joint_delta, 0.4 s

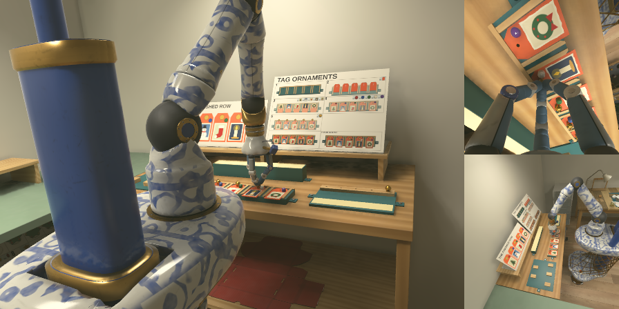R joints 24 36 29 118 -30 35 -94, 462 6 896, -1 0 -100, -50 86 1, 0, tips 0 -7 146, 8 4 147, -7 4 147. Torso joints 583. Base. Camera -490 -428 1248, 85 47 -24, 46 -88 -9

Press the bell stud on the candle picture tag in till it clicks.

R502493503501503505498499t500507498i489494494m510494494 B500500500
